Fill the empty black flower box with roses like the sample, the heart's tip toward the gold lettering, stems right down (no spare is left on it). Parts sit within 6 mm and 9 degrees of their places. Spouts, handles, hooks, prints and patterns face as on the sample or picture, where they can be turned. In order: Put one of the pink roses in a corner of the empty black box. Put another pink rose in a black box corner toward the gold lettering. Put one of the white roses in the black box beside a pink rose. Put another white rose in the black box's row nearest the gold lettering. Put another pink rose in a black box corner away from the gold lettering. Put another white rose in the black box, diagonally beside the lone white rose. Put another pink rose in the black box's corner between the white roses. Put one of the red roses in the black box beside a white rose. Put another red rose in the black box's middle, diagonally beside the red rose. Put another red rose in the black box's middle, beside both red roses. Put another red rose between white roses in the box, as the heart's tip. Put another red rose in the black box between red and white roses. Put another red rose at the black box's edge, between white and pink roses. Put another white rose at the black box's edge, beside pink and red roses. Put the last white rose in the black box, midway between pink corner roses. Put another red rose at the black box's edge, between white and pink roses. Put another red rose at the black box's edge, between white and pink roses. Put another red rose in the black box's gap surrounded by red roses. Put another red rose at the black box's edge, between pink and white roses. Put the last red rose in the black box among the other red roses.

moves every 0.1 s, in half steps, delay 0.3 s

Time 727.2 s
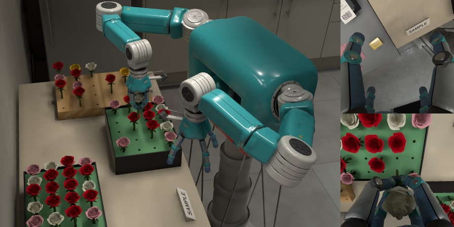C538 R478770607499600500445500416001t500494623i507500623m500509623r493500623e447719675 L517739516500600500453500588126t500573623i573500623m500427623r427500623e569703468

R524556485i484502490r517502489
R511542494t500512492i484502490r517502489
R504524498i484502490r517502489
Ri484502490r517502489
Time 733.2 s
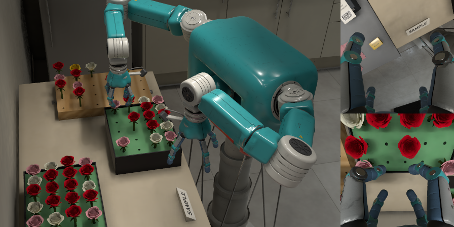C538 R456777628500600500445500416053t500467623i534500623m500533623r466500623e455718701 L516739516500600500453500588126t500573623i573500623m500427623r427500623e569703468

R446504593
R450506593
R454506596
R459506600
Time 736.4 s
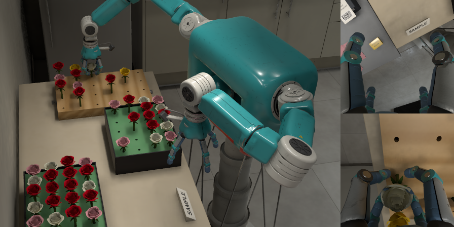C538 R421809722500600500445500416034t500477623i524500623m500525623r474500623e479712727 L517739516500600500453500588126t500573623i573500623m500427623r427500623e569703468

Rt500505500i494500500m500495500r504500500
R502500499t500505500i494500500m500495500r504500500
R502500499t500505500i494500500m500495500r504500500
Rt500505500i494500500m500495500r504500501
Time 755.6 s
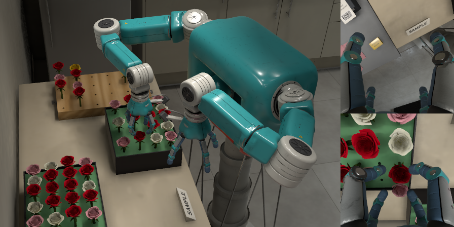C538 R476783597500600500446500416055t500466623i534500623m500534623r467500623e446730662 L517739516500600500453500588126t500573623i573500623m500427623r427500623e569703468

R431492583
R431496583
R431498583
R429500584
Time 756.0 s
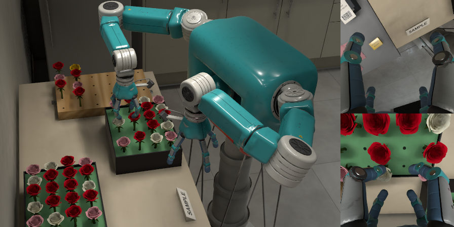C538 R462779614500600500445500416055t500466623i534500623m500534623r466500623e448723683 L516739516500600500453500588126t500573623i573500623m500427623r427500623e569703468

R429502584
R430502581
R430504581
R431508583
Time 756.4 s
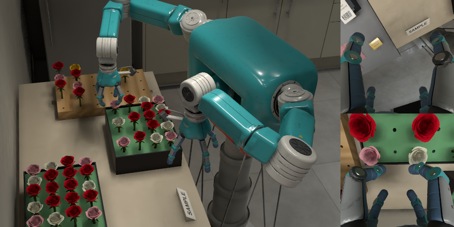C538 R446780633500600500445500416055t500466623i534500623m500534623r466500623e456718702 L517739516500600500453500588126t500573623i573500623m500427623r427500623e569703468

R431512583
R432514580
R435524578e511496512
R442534570
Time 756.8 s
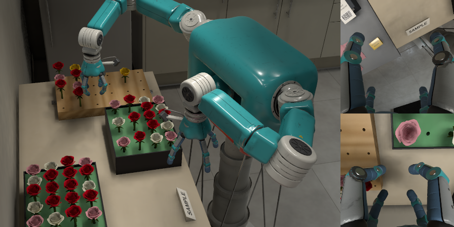C538 R431782651500600500445500416055t500466623i534500623m500534623r466500623e464715713 L517739516500600500453500588126t500573623i573500623m500427623r427500623e569703468

R461548546
R482560521
R493550508
R501532502
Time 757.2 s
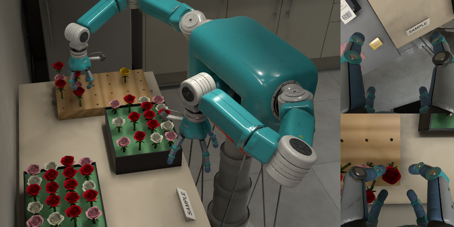C538 R417788667500600500445500416055t500466623i534500623m500534623r466500623e467714716 L517739516500600500453500588126t500573623i573500623m500427623r427500623e569703468

R503514501
R502502499
hold
hold
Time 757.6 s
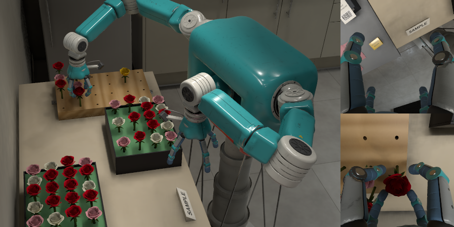C538 R416799669500600500445500416055t500466623i534500623m500534623r466500623e465720715 L517739516500600500453500588126t500573623i573500623m500427623r427500623e569703468

R502506499t500504500i496500500m500496500r504500500
R502514499t500505500i495500500m500495500
R501518502i495500500r505500500
R501516502t500505500i495500500m500495500r504500500
R500512500t500505500i495500500m500495500r504500500
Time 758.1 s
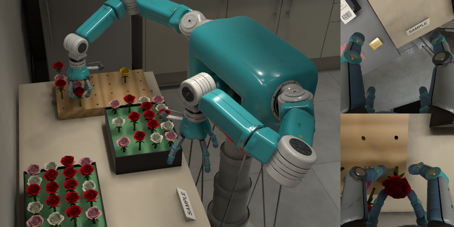C538 R416800668500600500445500416051t500468623i533500623m500533623r468500623e465720715 L517739516500600500453500588126t500573623i573500623m500427623r427500623e569703468

R500510500t500505500i495500500m500495500r504500500
R501510502t500505500i495500500m500495500r504500500
R503508501t500505500i495500500m500495500r504500500
R502506499t500505500i495500500m500495500r504500500
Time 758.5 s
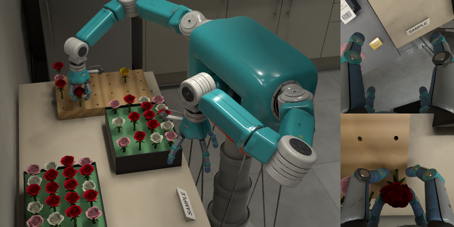C538 R415804668500600500445500416040t500474623i527500623m500527623r473500623e465722714 L517739516500600500453500588126t500573623i573500623m500427623r427500623e569703468

R502504499t500505500i495500500m500495500r504500500
R501504502t500505500i495500500m500495500r504500500
R501502502t500505500i495500500m500495500r505500500
R501502502t500505500i494500500m500495500r505500500
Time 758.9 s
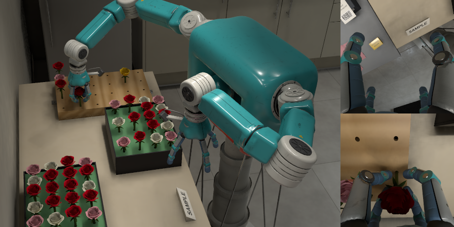C538 R416806668500600500445500416028t500480623i521500623m500522623r477500623e464724714 L517739516500600500453500588126t500573623i573500623m500427623r427500623e569703468

Rt500505500i494500500m500495500r505500500
Rt500505500i494500500m500495500r505500500
R502498499t500505500i494500500m500495500r505500500
R502500499t500505500i494500500m500495500r505500500
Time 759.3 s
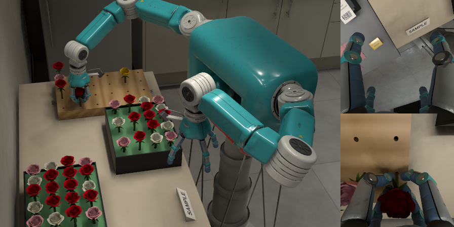C538 R416807668500600500445500416017t500486623i516500624m500516623r482500623e464724714 L517739516500600500453500588126t500573623i573500623m500427623r427500623e569703468

Rt500505500i494500500m500495500r505500500
R501498502t500505500i494500499m500494500r505500500
R501494502i494500499m500496500r505500500
R501482502t500503498i494500497m500495497r504500498
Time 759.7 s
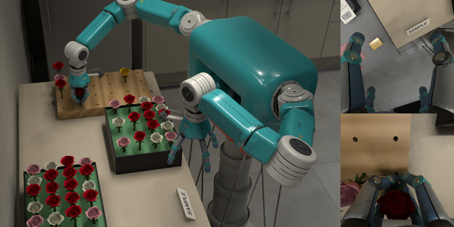C538 R416807668500600500445500416006t500492623i510500624m500511623r487500623e464724714 L517739516500600500453500588126t500573623i573500623m500427623r427500623e569703468

R502466499t500508494i487500492m500488492r511500493
R504440495t500512491i481500487m500482487r517500488
R511422487t500513492i481500487m500482488r518500489
R526420468m500483489r516500490
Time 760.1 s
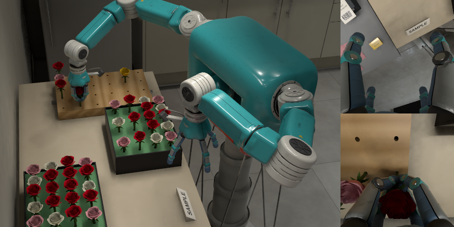C538 R416805668500600500445500416003t500493624i507500624m500509624r489500624e464724714 L516739516501600500453500588126t500573623i573500623m500427623r427500623e569703468

R540428449
R547440436m500484490
R552450428e485486481
R555456425e482488476
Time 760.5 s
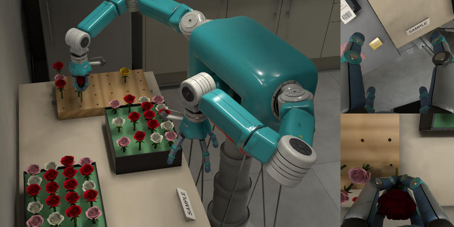C538 R419790663500600500445500416001t500493623i506500623m500508622r491500622e466717716 L517739516500600500453500588126t500573623i573500623m500427623r427500623e569703468

R557462424
R558466423
R557466421
R560472422
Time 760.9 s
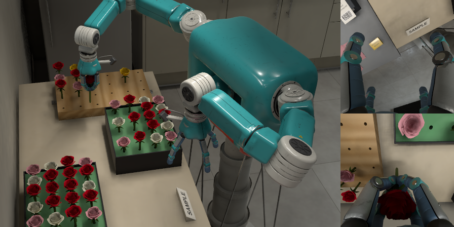C538 R431780647499600500445500416001t500493623i506500623m500508622r491500622e463714712 L517740516501600500453500588126t500573623i573500623m500427623r427500623e569703468

R559476420
R559480420
R559488420
R557504421
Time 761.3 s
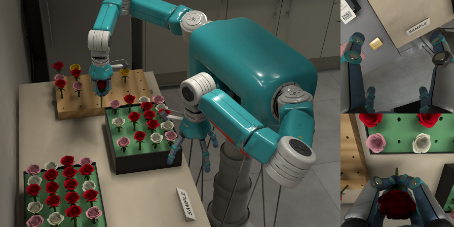C538 R443773630500600500445500416001t500493623i506500623m500508622r491500622e457715703 L517739516500600500453500588126t500573623i573500623m500427623r427500623e569703468

R554520428
R541536446
R524548469
R511542487
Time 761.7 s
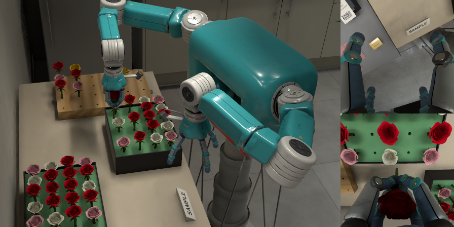C538 R456773612500600500445500416001t500493623i506500623m500508622r491500622e449718686 L517739516500600500453500588126t500573623i573500623m500427623r427500623e569703468

R505528497
R502512499t500513492m500484491r516499491
hold
hold
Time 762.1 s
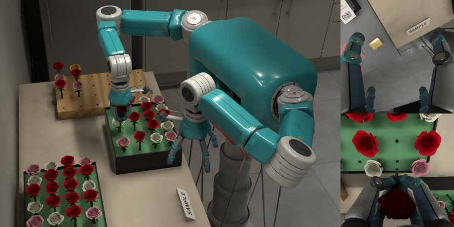C538 R460782606500600500445500416001t500493623i506500623m500508622r491500622e447725677 L516739516500600500453500588126t500573623i573500623m500427623r427500623e569703468

R501498502
hold
hold
R503508501
R505518502
